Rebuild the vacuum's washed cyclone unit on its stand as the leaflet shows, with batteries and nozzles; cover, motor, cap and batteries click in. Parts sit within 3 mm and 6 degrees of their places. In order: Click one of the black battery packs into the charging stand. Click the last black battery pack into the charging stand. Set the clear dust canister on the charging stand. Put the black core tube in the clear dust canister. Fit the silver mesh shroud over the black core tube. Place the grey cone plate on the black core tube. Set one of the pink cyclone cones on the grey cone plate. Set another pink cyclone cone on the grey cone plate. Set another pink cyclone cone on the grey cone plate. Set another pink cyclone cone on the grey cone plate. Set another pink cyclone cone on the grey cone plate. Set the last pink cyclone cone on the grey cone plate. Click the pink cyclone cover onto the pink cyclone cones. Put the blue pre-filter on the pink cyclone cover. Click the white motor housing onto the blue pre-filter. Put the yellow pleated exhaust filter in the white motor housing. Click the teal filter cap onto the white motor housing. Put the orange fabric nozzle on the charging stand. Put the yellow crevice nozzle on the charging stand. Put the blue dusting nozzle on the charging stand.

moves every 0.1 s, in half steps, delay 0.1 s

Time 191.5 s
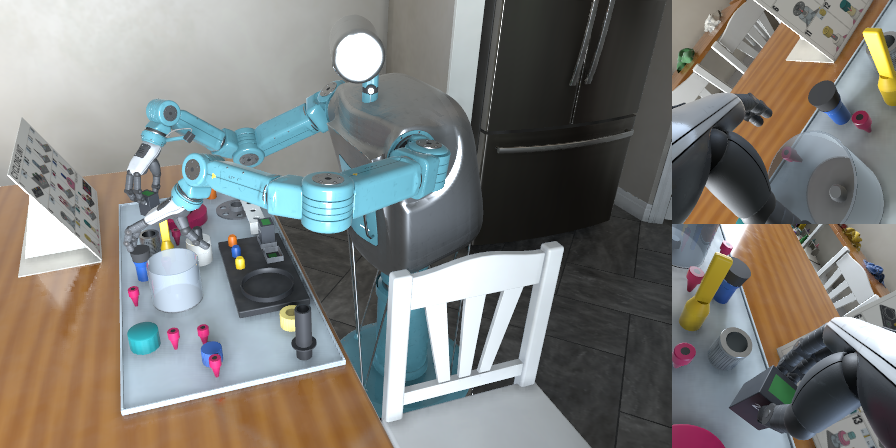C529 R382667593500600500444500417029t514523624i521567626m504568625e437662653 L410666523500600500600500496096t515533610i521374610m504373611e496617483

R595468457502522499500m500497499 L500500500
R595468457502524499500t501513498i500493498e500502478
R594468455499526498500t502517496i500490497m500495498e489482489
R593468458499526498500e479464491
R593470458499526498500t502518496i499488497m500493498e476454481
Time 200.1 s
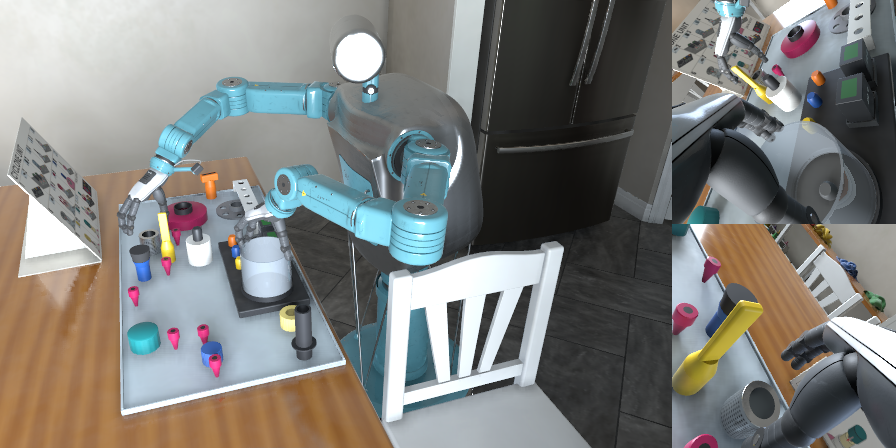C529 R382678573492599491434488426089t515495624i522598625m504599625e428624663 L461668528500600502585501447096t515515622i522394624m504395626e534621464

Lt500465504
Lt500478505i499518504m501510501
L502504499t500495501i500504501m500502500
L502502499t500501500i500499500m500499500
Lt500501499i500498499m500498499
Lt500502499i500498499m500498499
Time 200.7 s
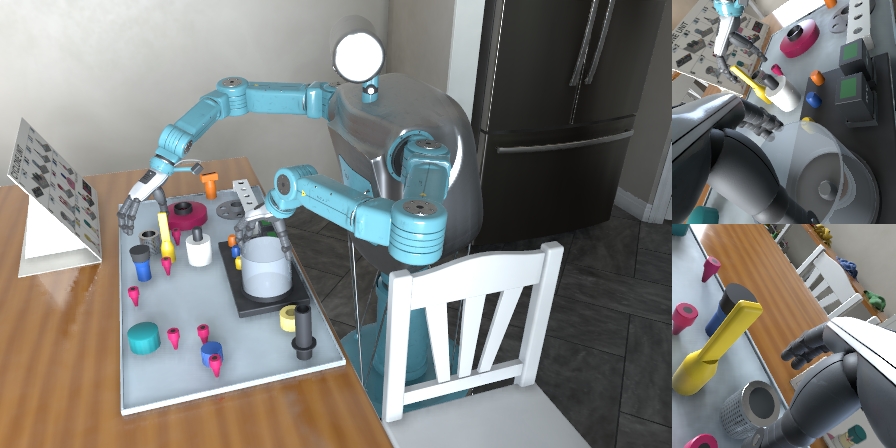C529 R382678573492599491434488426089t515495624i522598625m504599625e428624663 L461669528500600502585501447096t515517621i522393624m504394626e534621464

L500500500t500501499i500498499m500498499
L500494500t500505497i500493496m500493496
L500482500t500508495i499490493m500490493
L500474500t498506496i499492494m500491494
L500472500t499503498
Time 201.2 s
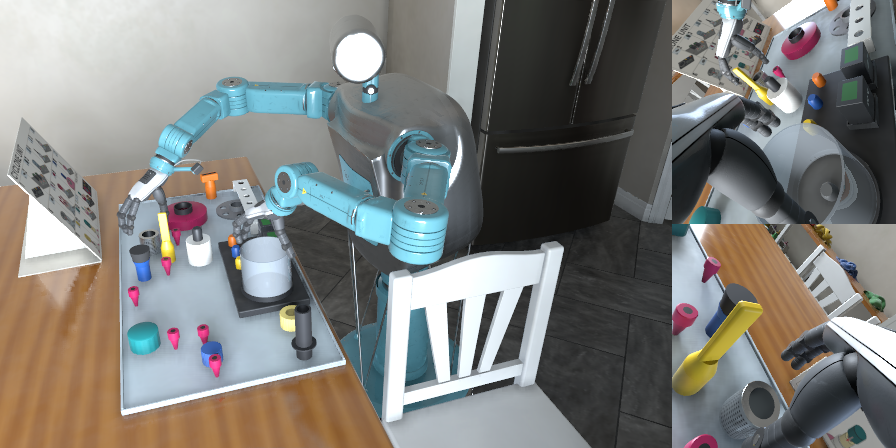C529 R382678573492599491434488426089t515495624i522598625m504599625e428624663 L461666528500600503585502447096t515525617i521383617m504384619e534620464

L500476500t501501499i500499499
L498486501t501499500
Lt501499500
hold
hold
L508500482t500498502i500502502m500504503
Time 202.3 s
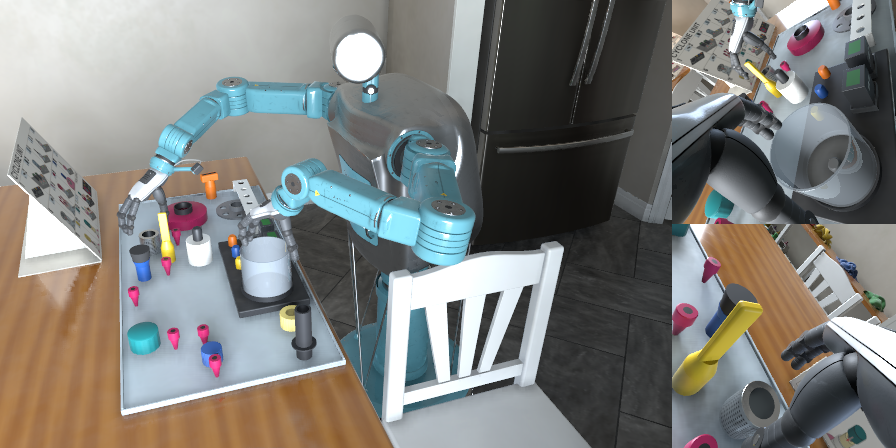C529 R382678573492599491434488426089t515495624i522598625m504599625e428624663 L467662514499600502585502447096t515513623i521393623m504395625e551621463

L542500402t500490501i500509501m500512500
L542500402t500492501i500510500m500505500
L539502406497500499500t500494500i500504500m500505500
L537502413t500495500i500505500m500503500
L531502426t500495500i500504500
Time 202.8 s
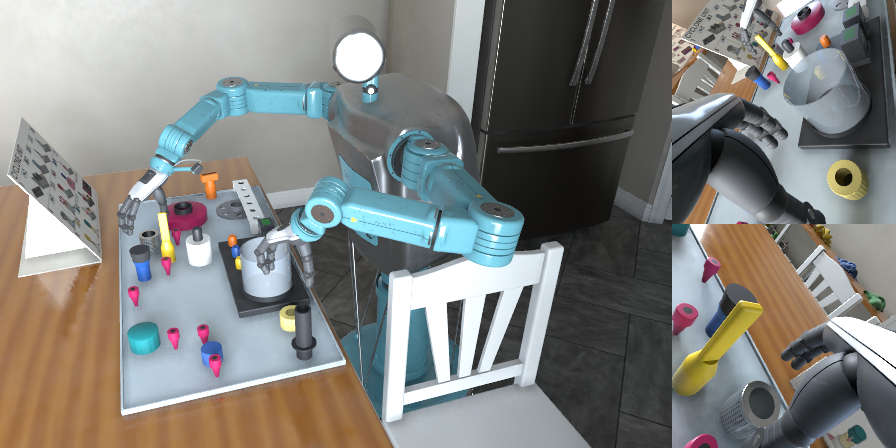C529 R382678573492599491434488426089t515495624i522598625m504599625e428624663 L478662488500600501585501447079t515501624i521407625m504408625e569623465

L525502437t500499500i500501500m500501500
L520502452t500489501i500506501m500505500
L515500466t500498500i500501500m500501500
L508500482t500491500i500506500m500503500
Lt500503499i500498499m500498500
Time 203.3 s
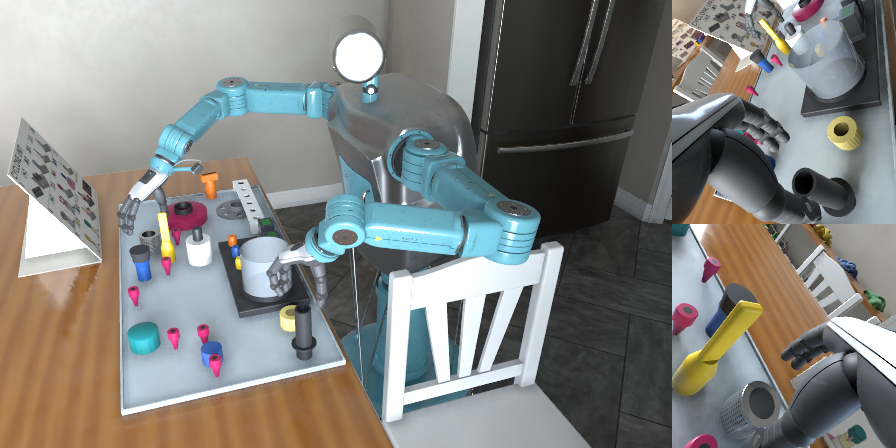C529 R382678573492599491434488426089t515495624i522598625m504599625e428624663 L484662476500600501585500447066t515493625i521412626m504412625e573623467

hold
hold
L500520500t500497500i500503500m500503500
L500538500t500490500i500510500m500509500
L500542500t500487500i500513500m500512500
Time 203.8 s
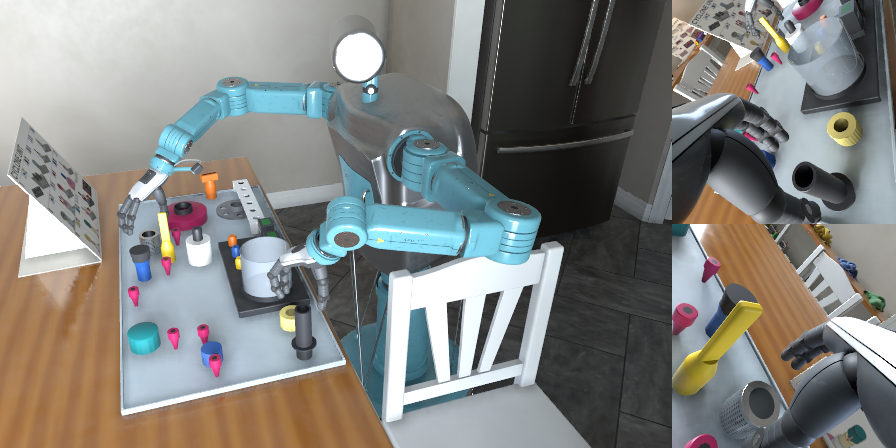C529 R382678573492599491434488426089t515495624i522598625m504599625e428624663 L484665475500600500585500447066t515494624i521412625m504412625e573623467

L501532502t500488500i500512500m500512500
L501522502t500489500i500512500m500512500
L500512500t500491500i500511500m500512500
Lt500492500i500505500m500505500
L500502500t500498500i500504500m500505500
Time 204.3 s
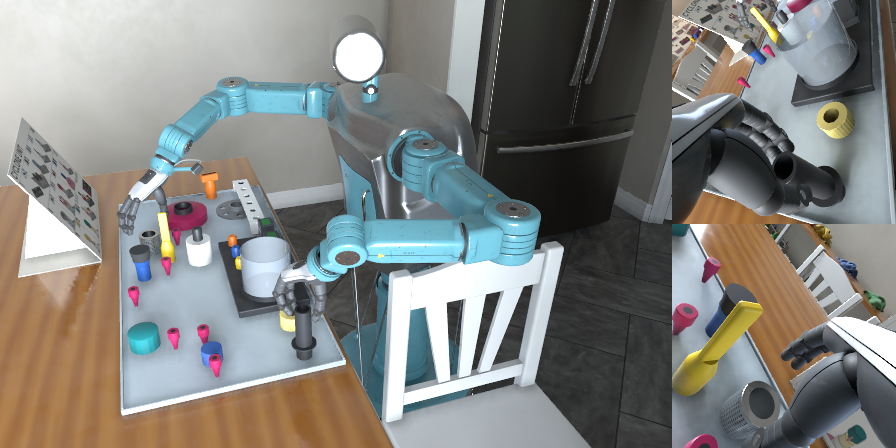C529 R382678573492599491434488426089t515495624i522598625m504599625e428624663 L484671475500600500585500447034t515478624i521430625m504429625e574624467

Lt500497500
Lt501493498i500506499m500503499
Lt502478493i500514495m500507497
L498496501t503468488i499521493m500510496
L498482501t503473491i499518494
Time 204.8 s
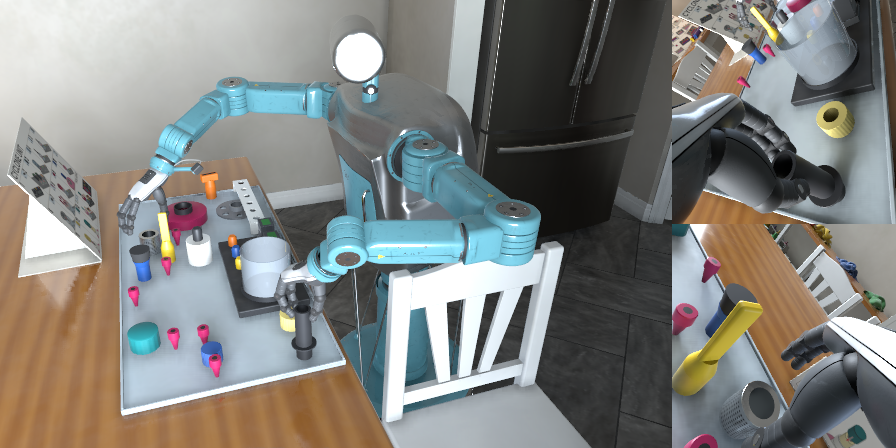C529 R382678573492599491434488426089t515495624i522598625m504599625e428624663 L484672475500600500585500447025t515473624i521434625m504433625e574624467

L499464503t502475492
L495444515t502478493i499516495m501509497
L486430531t502481494i499513496m501507498
L476428554t501486496i499510497m501505499
L466434573t501490497i500507498m500504499
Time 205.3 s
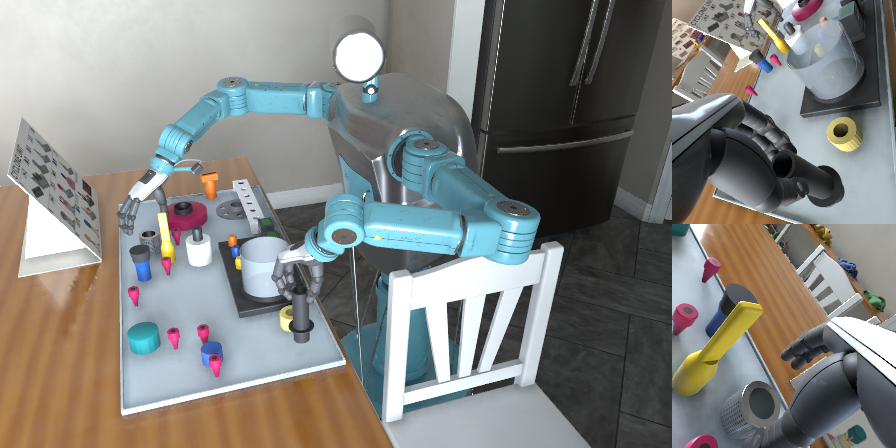C529 R382678573492599491434488426089t515495624i522598625m504599625e428624663 L483660478500600500585500447023t515473624i521435625m504434625e572623466

L463438583t501492498i500506499m500503499e445484485
L462440585t501492499i500505499e439476487
L463444587t501489498i499507498m500504499e432470490
L462450590t501487497i499508498e425468495
L461458592i499509498m500505499
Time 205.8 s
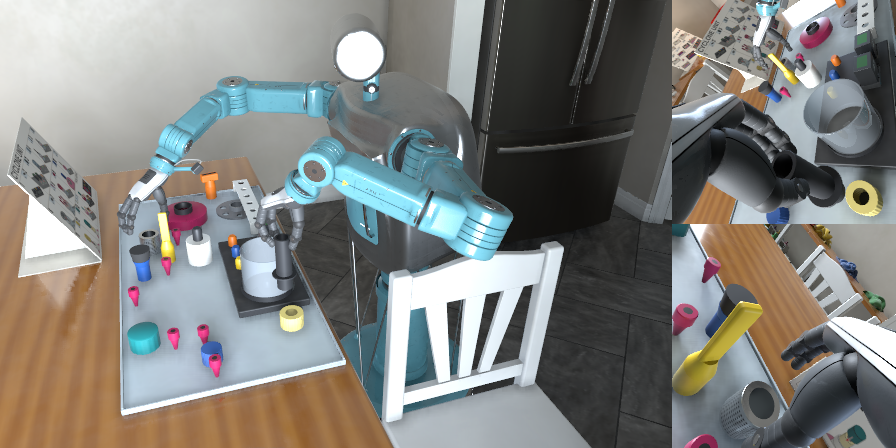C529 R382679573492599492434489426089t515495624i522598625m504599625e428624663 L472643502500600500585500447025t515474624i521434625m504434625e552616463

L460470597t501489497i500508498
L458490598t500490498
L460514590t500492499i500506499m501504499e420476516
L474552561t500494499i499505499m501503499
L489580528t500495499i499503499m501502499
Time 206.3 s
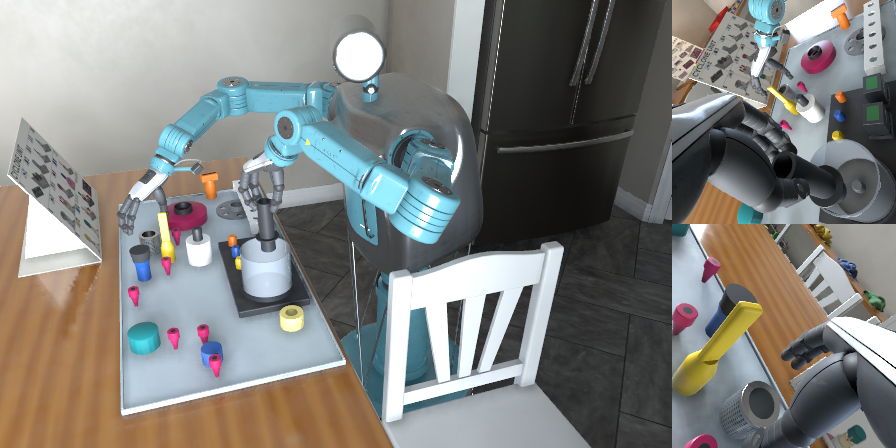C529 R382678573492599491434488426089t515495624i522598625m504599625e428624663 L462639524501600500585499447025t515474624i522435625m504435626e534610465

L498584505t500496499i499502499
L500572500t500496499m500501499
L502556499t500497500i500502500
L502540499t500494499i500503500
L500522500t501491498i500505499m500503499
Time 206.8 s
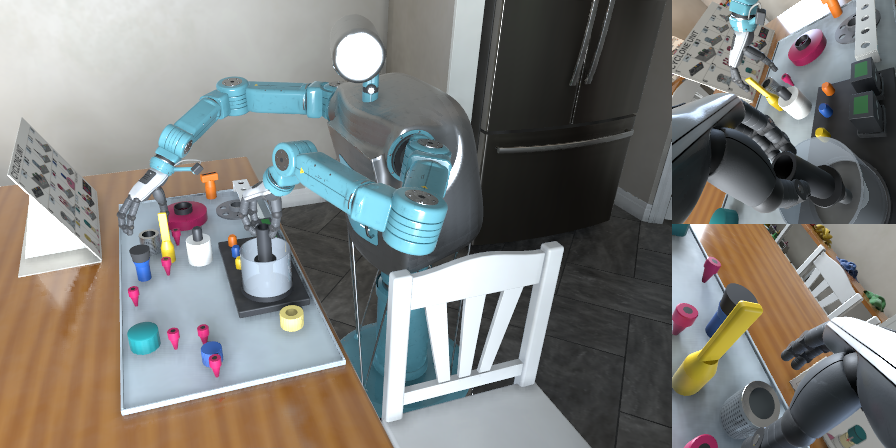C529 R382678573492599491434488426089t515495624i522598625m504599625e428624663 L461658528500600500585500447026t515475625i521434625m504434625e533617464

Lt500492499i500504499
L500500500t500495499m500502500
Lt500496499i500503499
Lt500497499i500502499
L501502497502500499500t500497499
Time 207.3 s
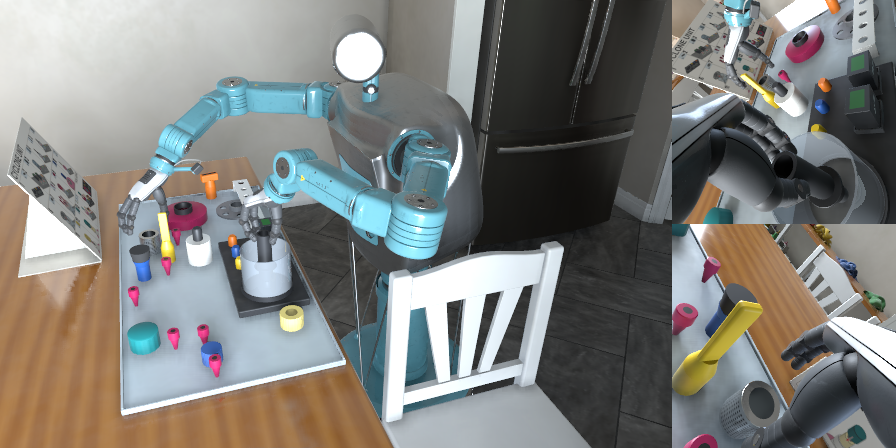C529 R382678573492599491434488426089t515495624i522598625m504599625e428624663 L461661528500600500585500447026t515475625i521434626m504434626e533618464

L501504497503500497500
L501510497t501494499i499503500
L500518500t501490498i499505499m500503499
L500520500t501488498i499506499m500504499
L502518499t501491498
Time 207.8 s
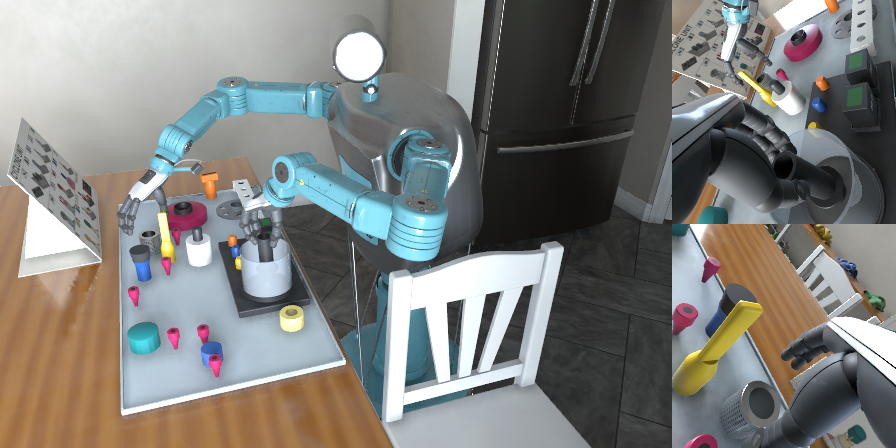C529 R382678573492599491434488426089t515495624i522598625m504599625e428624663 L461663528502600502585499447025t515474624i521434626m504434626e533620464

L502516499t500493499i500505499m501503499
L500512500t500495499i500504499
Lt500496499i500503499m501502499
Lt500497499i500502499
hold
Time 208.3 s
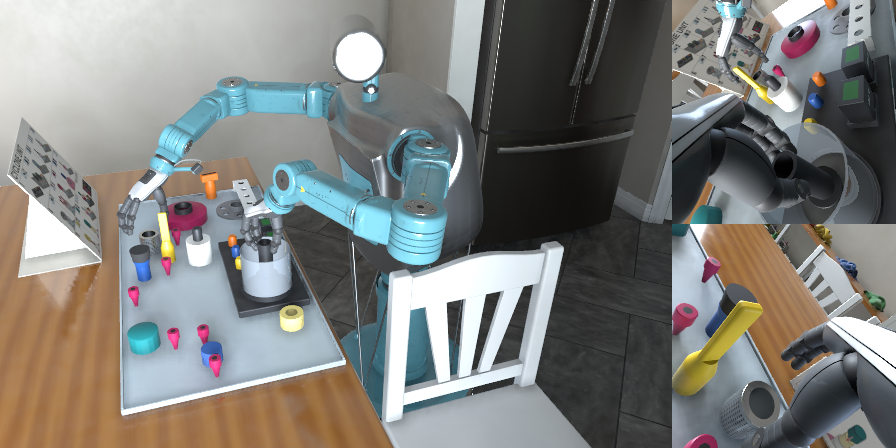C529 R382678573492599491434488426089t515495624i522598625m504599625e428624663 L461666527502600502585500447026t515475624i521434625m505434625e534621464

Lm500501500
R500502500t500504500i500497500m500497500
R500516500t500510500i500491500m500492500 Lt500498500i500501500
R500532500t500513500i500487500m500488500e499508496 L500498500t500501500i500499500m500499500
R499534498t500513500i500488500m500488500 Lt500502500e500492500
R497526499t500513500i500488500m500488500 L500496500t500502500i500498500m500498500
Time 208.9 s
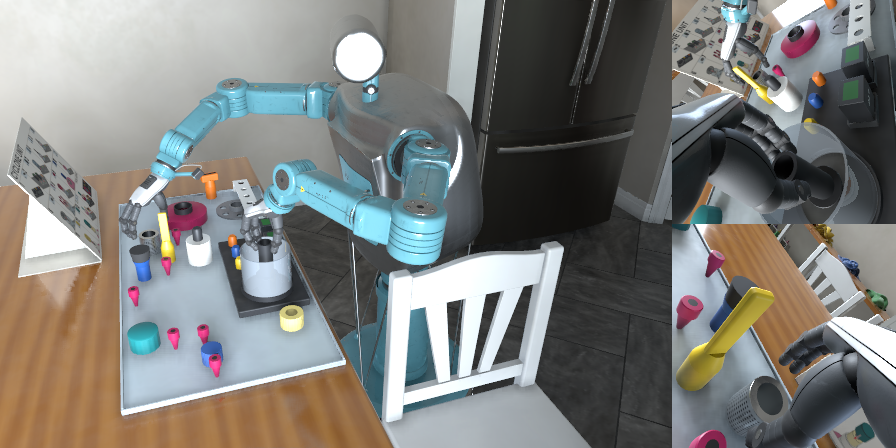C529 R382683573492599492434489426069t515505624i522588625m504590625e428625662 L461666527502600502585499447028t515476625i521433625m504434626e533621464

R500516500t500511500i500494500m500488500 L500484500t500503500i500497500m500497500
R501512502t501511500i499493500m500497500 L499474496t500505500i500493500m500493500
Rt502526495i499483497m500493498 L489466483t500510500i500488500m500488500
Rt504541486i499471493m500487496 L477466464t500513500i500485500m500485500
Rt503536488i499474494m500487497 L462486440t500510500
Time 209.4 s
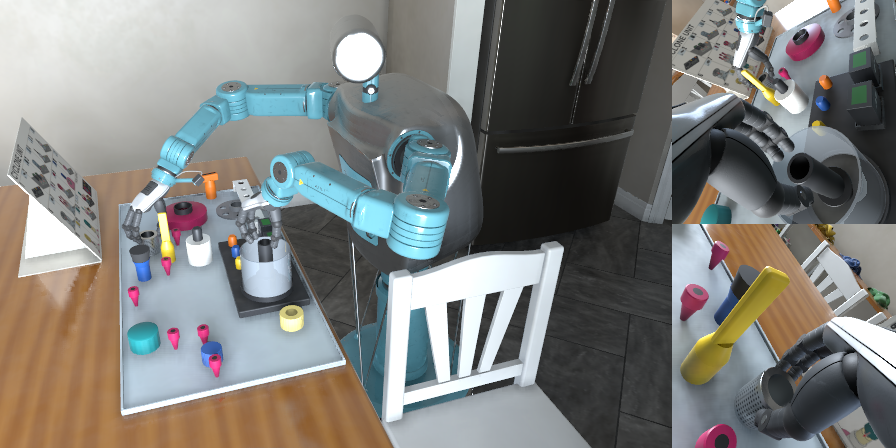C529 R382686573492599491434488426042t515521624i521577625m504578625e428627662 L459659524502600502585500447049t515486625i521421625m504421626e534618464

R500498500t503531490m500487497 L453512424t500505500
R500482500t502525493i499480496m500490498 L449530419
R502462499t501517496i500486498m501493499 L449538419498500501500
R505436496t500513497i500490498m501496499 L450544421e488512502
R508416493t500509498i500492499m501498500 L451546422497500503500
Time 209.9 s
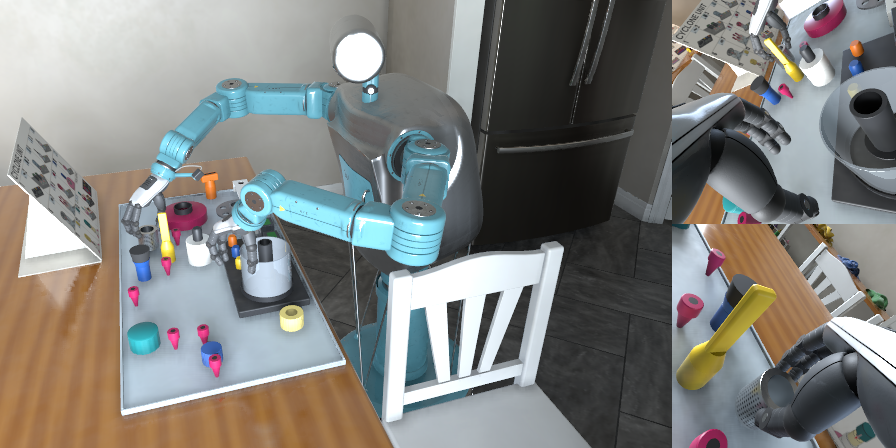C529 R382681573492599491434489426042t515520624i521576625m504577625e428625662 L447665505502600502585499447060t515491625i521415625m504415626e533622464

R517400489t500506499i500494499 L455546427
R525396486500500500500t500505499i500496499m500499500 L459544432
R533396479t500504500i500497500e504448494 L463538442
R545406472t500503500i499498500m499500500e505446485 L471532451
R565436462t501506499i499496500m500499500e505456479 L477524464
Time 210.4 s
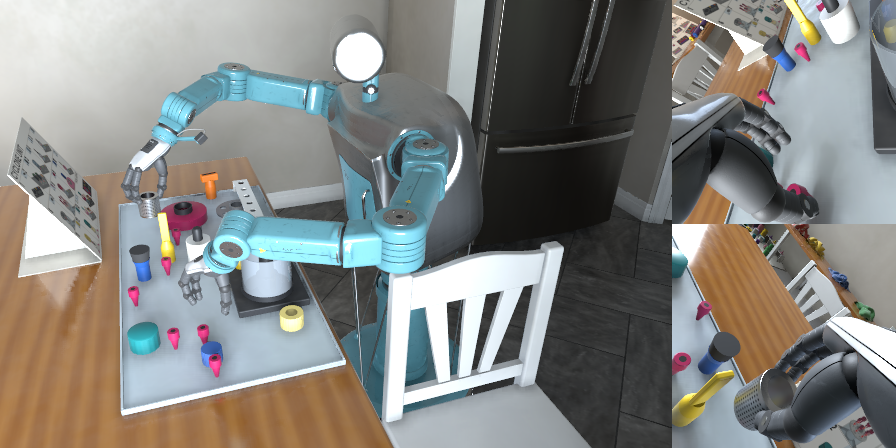C529 R388655569492599491434488426045t515518624i522576625m504577625e429613662 L436677487501600501584500446060t515491625i521415625m504415626e527626466

R586466450t501508499i499495499 L484514474
R594490444t501509499i500494499m500498500 L491508487
R595498442
R597500441 L500500500498500501500
R598500443t500507499e507476435
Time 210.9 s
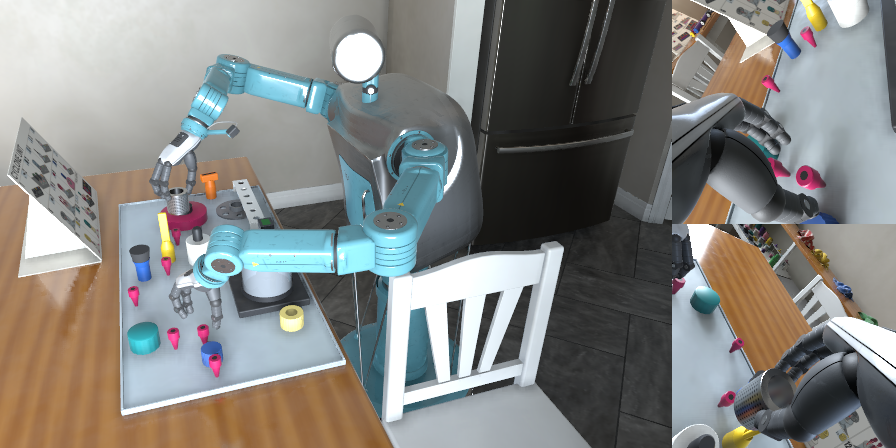C529 R414648554492599491433488426044t515518624i521576625m504578625e429605650 L433679482500600500584500447060t515491625i521415625m504415626e523628467

R598500443t500506499i500495499
R598500443i500496500
R596500444t500505500
R596502444e523484420
R594502444m501499500e530482418
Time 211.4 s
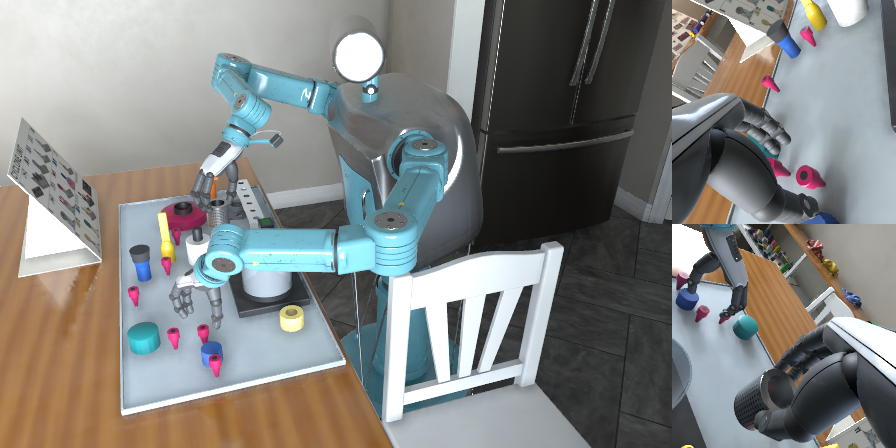C529 R440648539492599491433488426044t515518625i521576626m504577625e433599630 L433679482500600500585500447060t515491625i521415625m504415626e523628467

R589504447t501504499i499497499e533484423
R576508453t501503499e531496430
R563510463i499498500e527502442
R548506473t500505500i500497500e526496456
R535506480t500509499i500495500e518498469
